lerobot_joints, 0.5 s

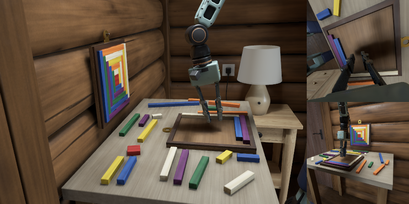R joints 36 49 28 114 -38 41 -70, 396 -92 67, -22 0 -98, 98 -1 -22, 26. Torso joints 443. Base. Camera 375 802 403, 24 -92 -30, -97 -24 -5
{"j1.pos": 35.9, "j2.pos": 48.5, "j3.pos": 28.5, "j4.pos": 114.1, "j5.pos": -37.9, "j6.pos": 40.7, "j7.pos": -70.0, "grip.pos": 19, "t1.pos": 443.4, "forward.pos": 0.0, "left.pos": 0.0, "turn_left.pos": 0.0}

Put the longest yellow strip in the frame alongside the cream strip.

{"j1.pos": 30.7, "j2.pos": 55.4, "j3.pos": 30.4, "j4.pos": 96.1, "j5.pos": -37.5, "j6.pos": 45.3, "j7.pos": -69.5, "grip.pos": 23, "t1.pos": 441.5, "forward.pos": -0.1, "left.pos": -0.1, "turn_left.pos": 0.0}
